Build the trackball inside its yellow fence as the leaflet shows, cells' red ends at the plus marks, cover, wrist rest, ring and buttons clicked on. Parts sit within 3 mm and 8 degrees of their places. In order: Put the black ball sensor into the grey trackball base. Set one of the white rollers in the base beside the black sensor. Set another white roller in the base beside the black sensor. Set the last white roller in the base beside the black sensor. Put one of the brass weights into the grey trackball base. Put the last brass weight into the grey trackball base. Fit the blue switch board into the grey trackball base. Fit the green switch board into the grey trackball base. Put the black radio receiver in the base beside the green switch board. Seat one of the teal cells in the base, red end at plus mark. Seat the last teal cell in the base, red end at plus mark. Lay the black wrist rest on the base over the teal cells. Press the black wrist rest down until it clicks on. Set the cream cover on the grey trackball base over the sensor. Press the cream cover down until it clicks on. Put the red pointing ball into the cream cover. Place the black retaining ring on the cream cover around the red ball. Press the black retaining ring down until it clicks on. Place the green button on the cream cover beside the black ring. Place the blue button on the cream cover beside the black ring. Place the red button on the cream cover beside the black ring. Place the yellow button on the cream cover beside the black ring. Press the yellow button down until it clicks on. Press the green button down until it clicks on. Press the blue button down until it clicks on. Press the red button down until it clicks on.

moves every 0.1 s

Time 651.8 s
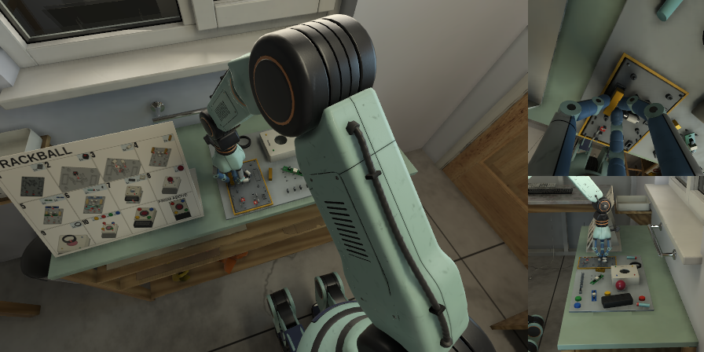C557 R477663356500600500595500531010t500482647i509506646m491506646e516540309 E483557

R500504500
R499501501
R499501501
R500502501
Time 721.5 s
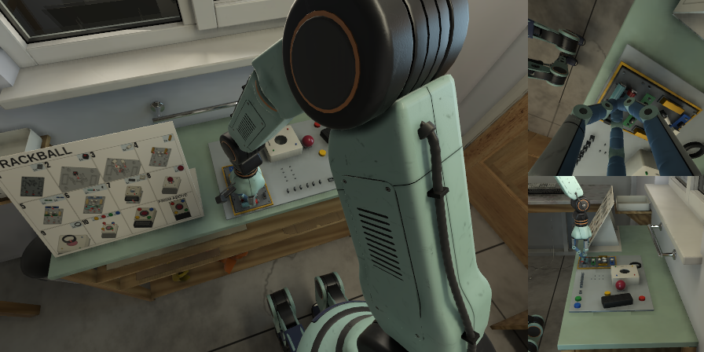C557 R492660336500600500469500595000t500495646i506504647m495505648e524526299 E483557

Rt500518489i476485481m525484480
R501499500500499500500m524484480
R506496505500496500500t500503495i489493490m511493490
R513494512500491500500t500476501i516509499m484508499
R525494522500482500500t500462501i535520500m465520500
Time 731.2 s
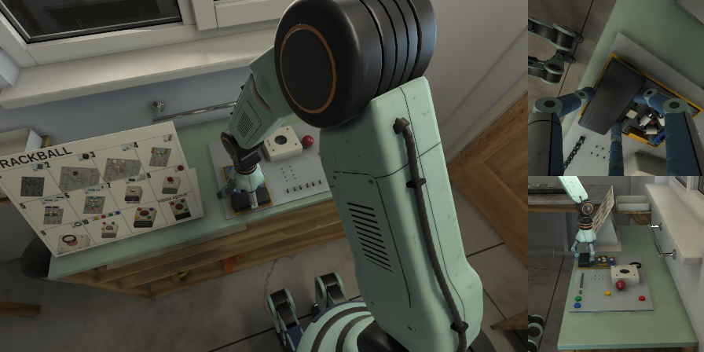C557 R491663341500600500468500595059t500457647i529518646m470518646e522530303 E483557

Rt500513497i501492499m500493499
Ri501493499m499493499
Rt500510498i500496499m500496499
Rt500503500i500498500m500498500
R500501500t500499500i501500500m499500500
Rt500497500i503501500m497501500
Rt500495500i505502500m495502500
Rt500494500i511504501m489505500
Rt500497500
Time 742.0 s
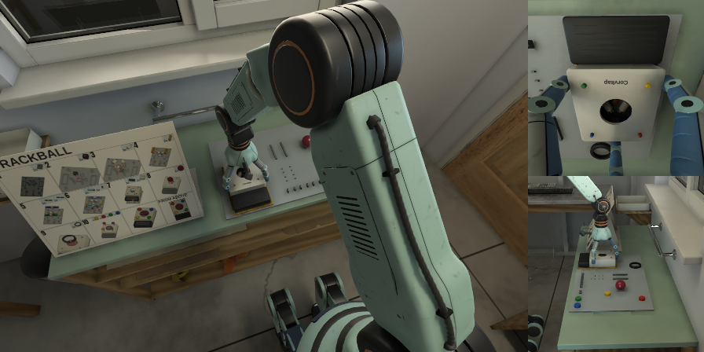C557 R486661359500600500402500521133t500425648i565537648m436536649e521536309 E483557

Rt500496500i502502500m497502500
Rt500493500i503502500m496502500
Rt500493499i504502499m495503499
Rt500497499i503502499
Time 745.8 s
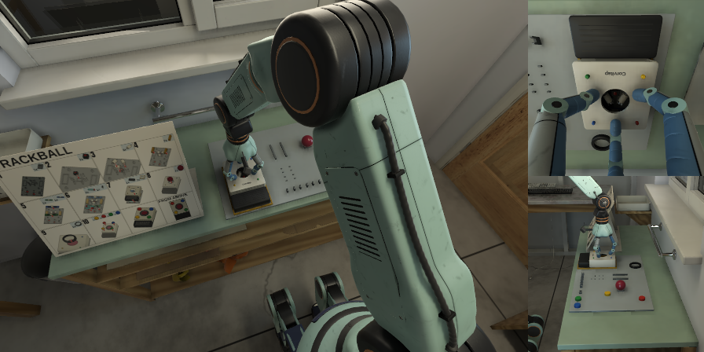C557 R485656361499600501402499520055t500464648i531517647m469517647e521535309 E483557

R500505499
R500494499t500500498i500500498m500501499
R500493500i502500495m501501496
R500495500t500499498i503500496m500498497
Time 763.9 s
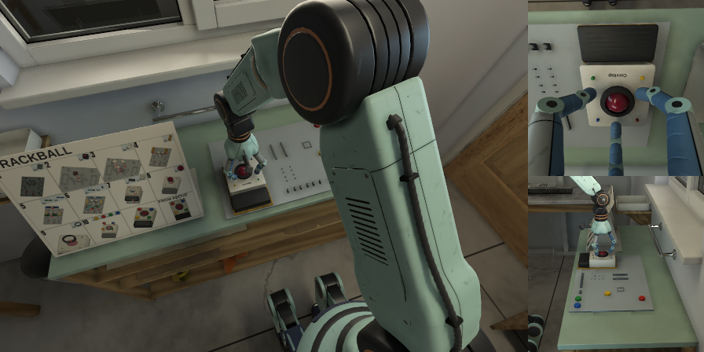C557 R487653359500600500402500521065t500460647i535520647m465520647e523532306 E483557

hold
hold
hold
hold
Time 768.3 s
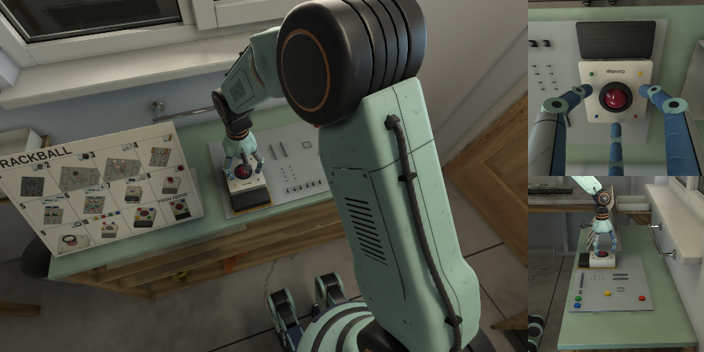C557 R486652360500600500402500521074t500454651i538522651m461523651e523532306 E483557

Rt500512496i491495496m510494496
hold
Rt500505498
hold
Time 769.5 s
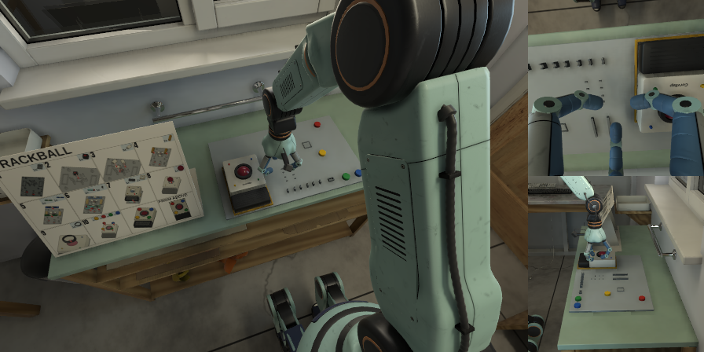C557 R516653361500600500404500528042t500472633i525515632m475515632e535527306 E483557

R562509502500504500500t500494503i498499500m502499500
R562510501500504499500t500505497i497498499m503498499
R560510501500504499500t500502498i503502503m497502503
R560510501500504499500t500503498
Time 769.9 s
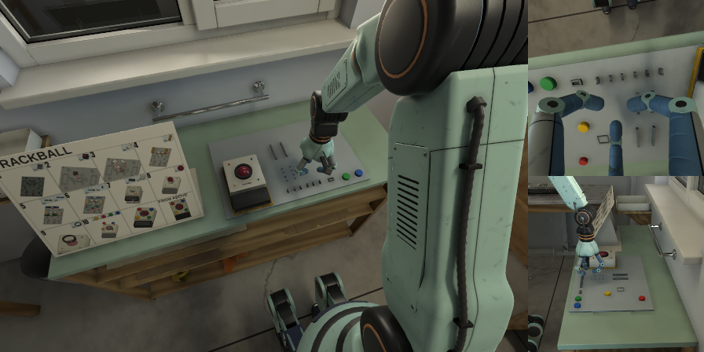C557 R540657362499600500406499533035t500474633i521512631m479512631e546527308 E483557

R560511501500504500500
R558511501500504500500
R554512502500504499500
R539513501500503499500
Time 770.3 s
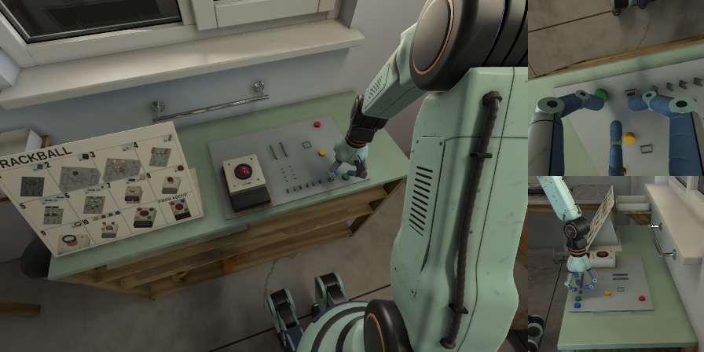C557 R568663363499600500408499540037t500473633i523513633m477513633e557530313 E483557

R524514500
R511510500
R503507500
R500504500
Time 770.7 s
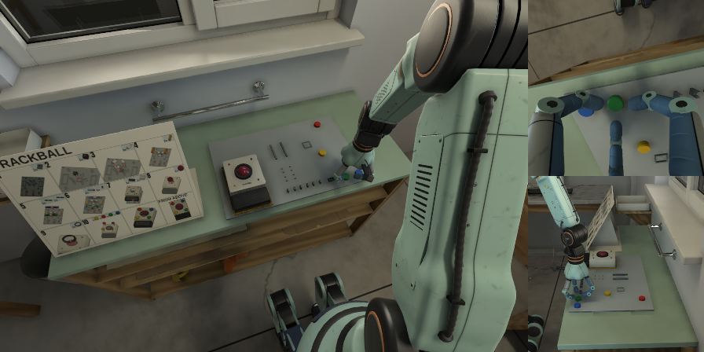C557 R572667363500600500408500540037t500473633i523513633m477513633e560533316 E483557

R499503500
hold
R500501500
hold
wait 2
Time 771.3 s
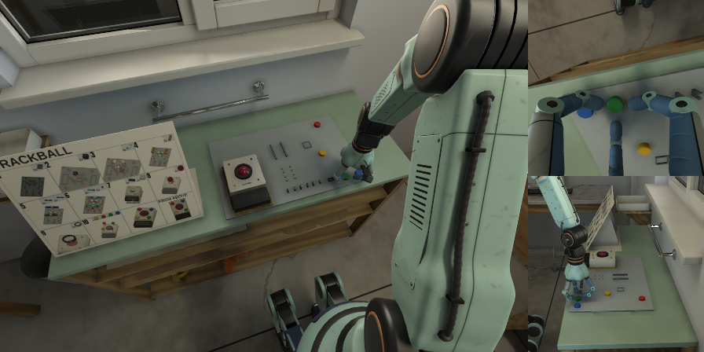C557 R572668363500600500408500540037t500473633i523513633m477513633e560533316 E483557

R500501500
R501503501
R501506501
R501509500
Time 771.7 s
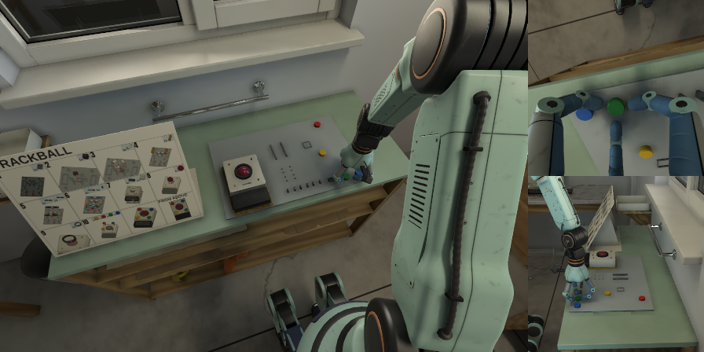C557 R572669364500600500408500540037t500473633i523513633m477513633e560534317 E483557

R500508500
R500505500
hold
hold
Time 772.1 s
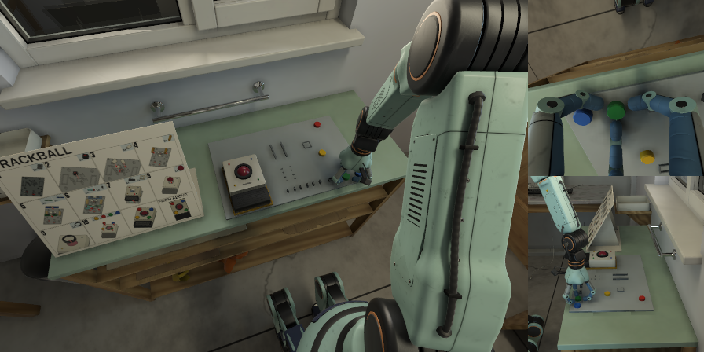C557 R572671364500600500408500540037t500473633i523513633m477513633e561536318 E483557

Rm499500500
hold
Rt500505500i496497500m504497500
hold
Rt500505500i495497500m505498500
R500501500t500504500i495498500m505498500
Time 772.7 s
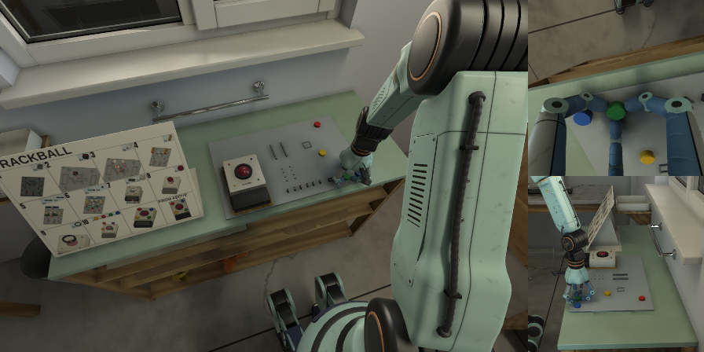C557 R572671364500600500408500540027t500478633i519511633m481511633e561536318 E483557

Ri495498500m505498500
Rt500503500i495497500m504497500
Rt500501500i500499500m500499500
Rt500501499i497498498m503498498
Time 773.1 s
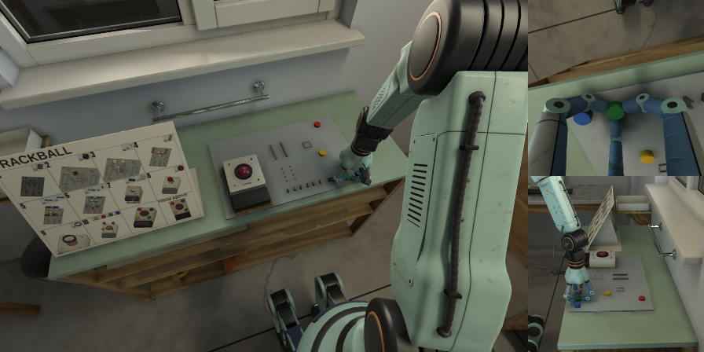C557 R572671364500600500408500540023t500480633i516509633m483510633e561536318 E483557

Rt500502497i495497496m505497496
hold
Rt500503498i495497497m505497497
Ri495498498m505498498
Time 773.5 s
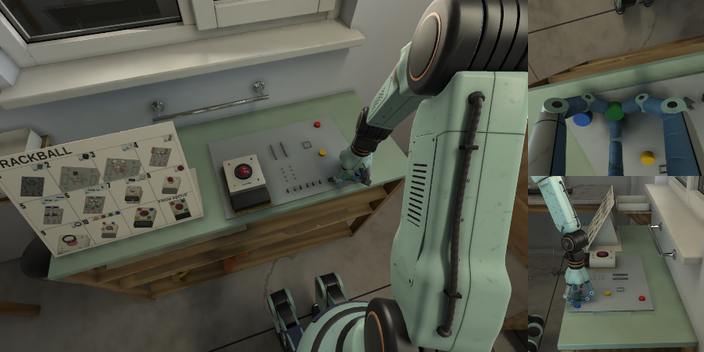C557 R572672364500600500408500540021t500480632i515508632m484509632e561536318 E483557

hold
R500499500
R500494500
R498489500500502500500
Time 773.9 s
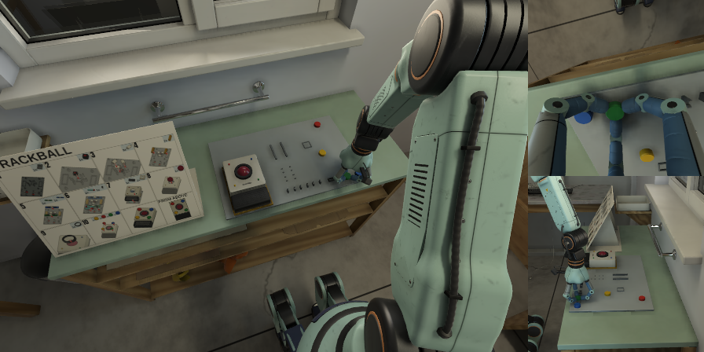C557 R572670363500600500409500541021t500480632i516509633m484509632e561535318 E483557

R492486499500508500500
R482486498500515500500
R465488496500529499500
R451490494500542499500
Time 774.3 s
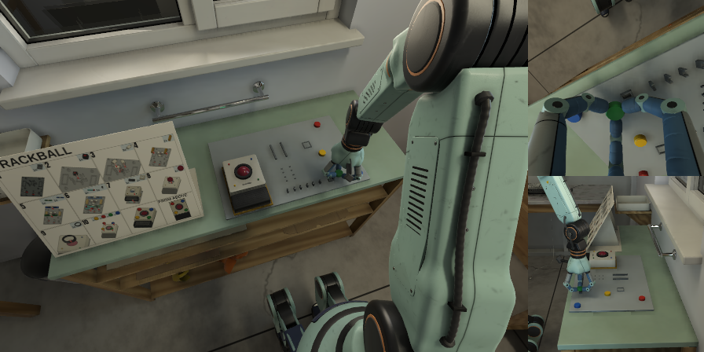C557 R561664362501600500427500568021t500480632i516509633m484509632e556531314 E483557

R442490493500549500500
R438491492500553500500
R438491492500554500500
R437492492500554501500
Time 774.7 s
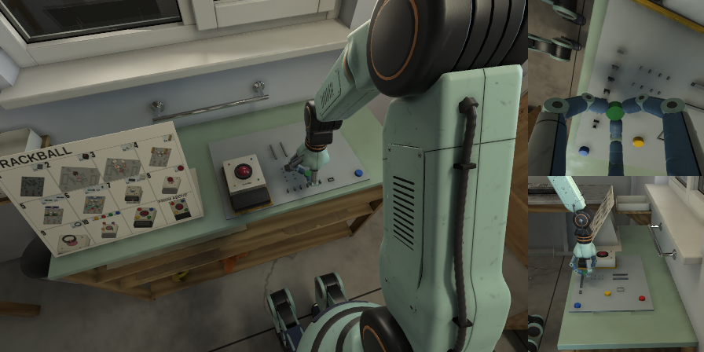C557 R534660358501600500497500600021t500480632i516509633m484509632e544527309 E483557

R437492492500555501500
R438493493500554500500
R440493493500552500500
R445494493500547501500
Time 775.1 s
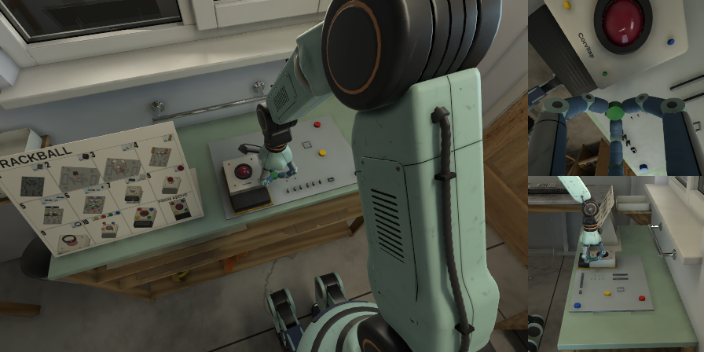C557 R508657354501600500568499573021t500480632i516509633m484509632e533527305 E483557

R459497495500536501500
R475500497500523500500
R489502499500512500500t500503500i494497497m504496498
R497503499
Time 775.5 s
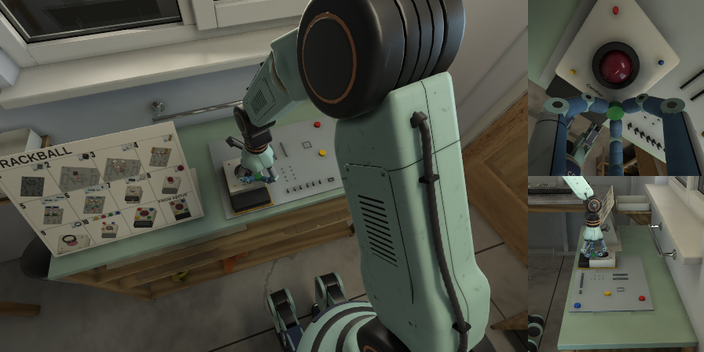C557 R498657353501600500587500550021t500480633i515508633m484509632e528529305 E483557

R500502500500500501500
hold
hold
hold
hold
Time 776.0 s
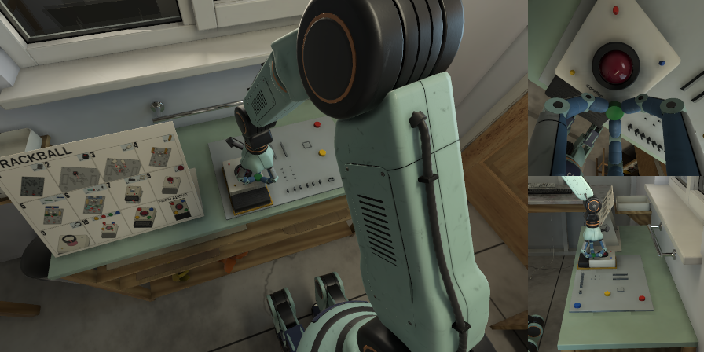C557 R498657353500600500587500550021t500480633i515508632m483508633e528529305 E483557

R501501501
R501503501
R501504501
R500505501t500504497i496498497m506498497
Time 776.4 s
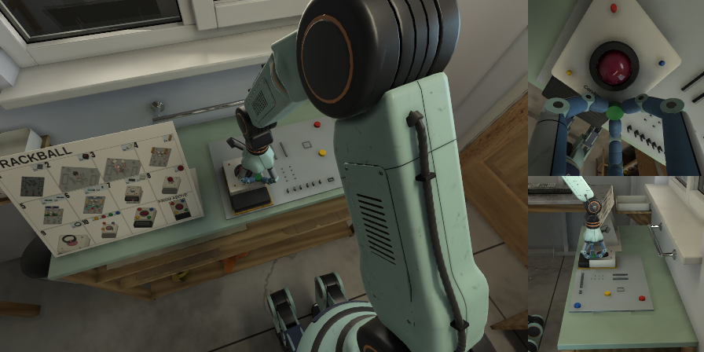C557 R499659353500600500587500550021t500480633i515508632m483508633e527530306 E483557

R500505500
R500505500
hold
R500501500
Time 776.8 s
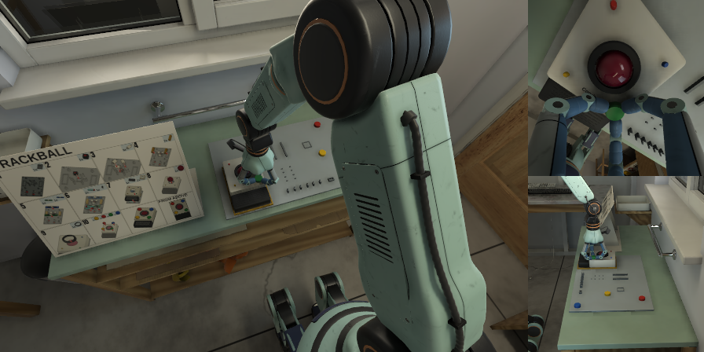C557 R498660353500600500587500550021t500480632i515508632m484509632e527531307 E483557

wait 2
Rt500501500i498499499m503499499
Rt500499500i499500500m501500500
Rt500498500i502501500m498501500
Rt500496500i504502500m496502500
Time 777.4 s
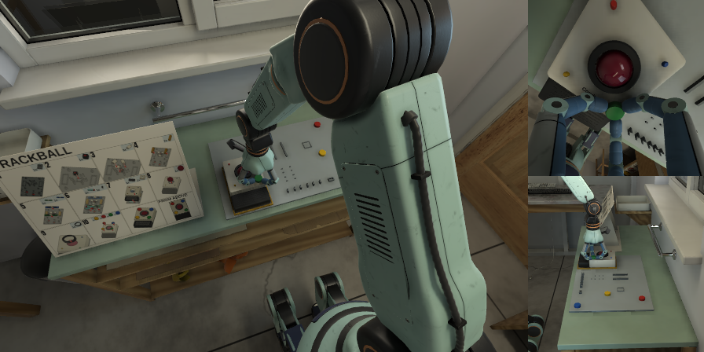C557 R498660353500600500587500550024t500479632i516509632m482510633e527531306 E483557

Rt500493500i508505500m493504500
hold
Rt500497500
Ri502501500m499501500
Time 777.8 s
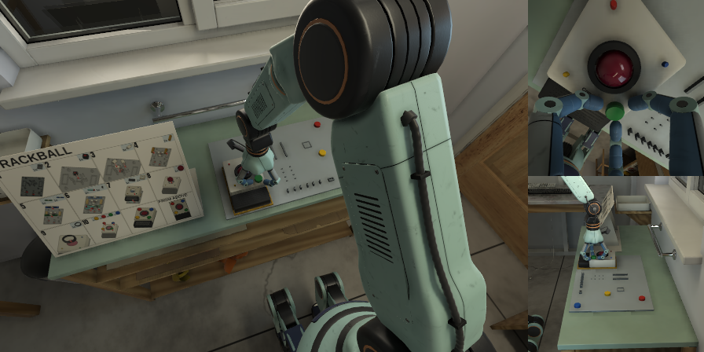C557 R498660353500600500587500550038t500473633i524513632m477513633e527531306 E483557

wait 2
R500496500
R500488500
R500487500
R500493500
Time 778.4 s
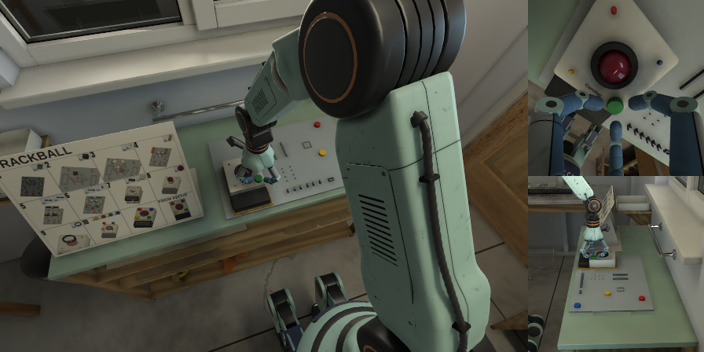C557 R498657353500600500587500550038t500473633i524513632m477513633e528529305 E483557

hold
hold
hold
R508497501500496500500
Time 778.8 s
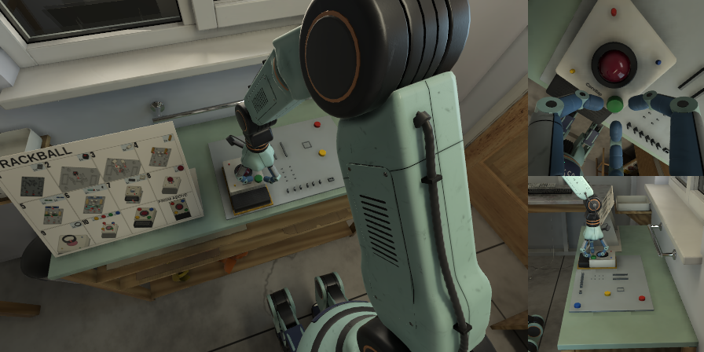C557 R498656353500600500587500550038t500473633i524513632m477513633e528528304 E483557

R519495503500491500500
R535498505500485500500
R547503507500479500500
R555505508500475500500
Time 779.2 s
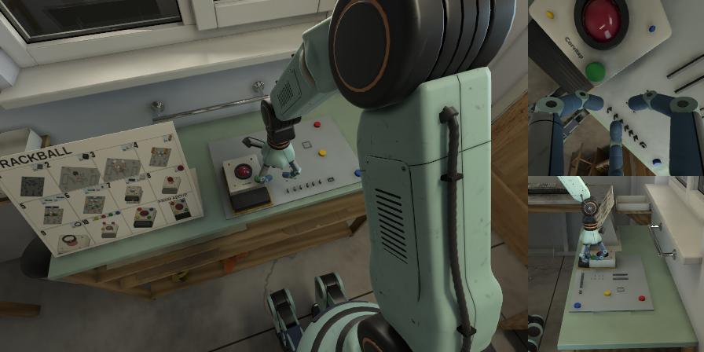C557 R516656356500600500570500571038t500473633i524513632m477513633e534526305 E483557

R560506509500472500500
R560507509500472500500
R561507509500471500500
R560507509500471500500
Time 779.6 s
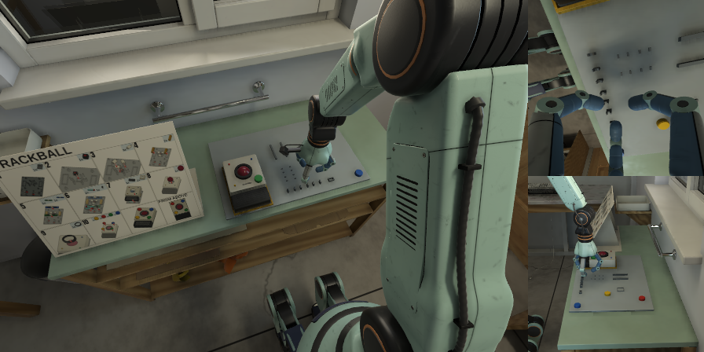C557 R542659360499600500535500594038t500473633i524513632m477513633e545527308 E483557

R560507509500472500500
R561508509500472499500
R560508509501472499500
R556508508501473500500
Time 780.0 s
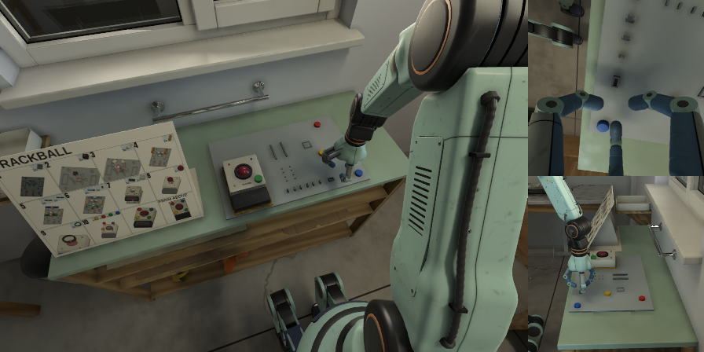C557 R568662365499600500493500600038t500473633i524513632m477513633e557530313 E483557

R552509508500475500500
R538511506500481499500
R525511503500488499500
R511508501500495499500
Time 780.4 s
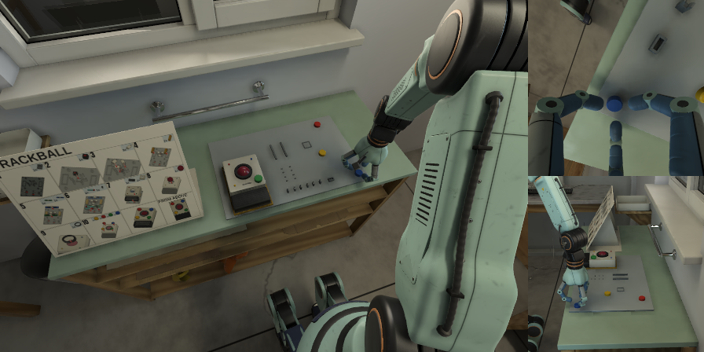C557 R583667367499600500470500595038t500473633i524513632m477513633e566535317 E483557

R503505500
R499502501
hold
hold
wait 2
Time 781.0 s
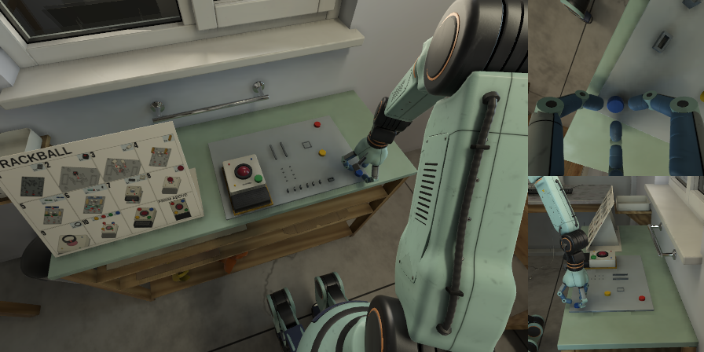C557 R583667368500600500469500595038t500473633i524513632m477513633e566536318 E483557

R500506500
R500511500
R500510500
R500506500
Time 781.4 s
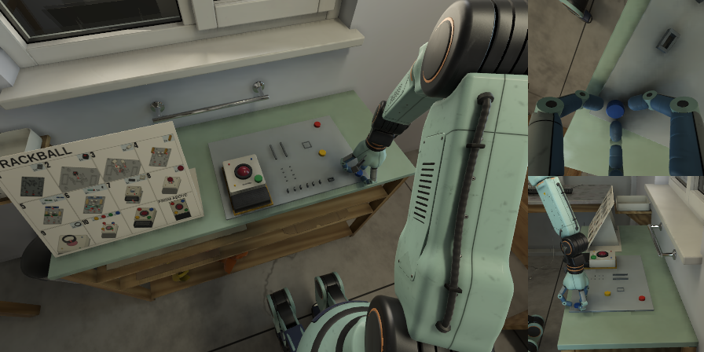C557 R583670368500600500469500595038t500473633i524513632m477513633e566538320 E483557

hold
hold
Rt500506500i496498500m504498500
hold
